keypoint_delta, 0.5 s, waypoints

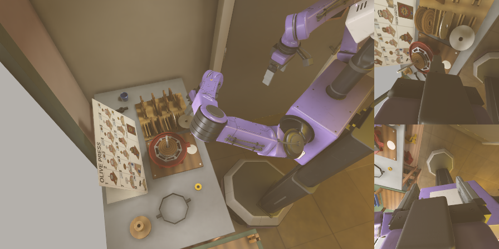R 350 653 626, 0 100 0, 70 0 71, 94. L 20 902 614, -48 86 -18, 80 52 29, 0. Base. Camera 1085, 2 86 52, 100 -2 0

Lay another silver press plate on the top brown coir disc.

R500500500 L561565507430455513424424514 B500500500
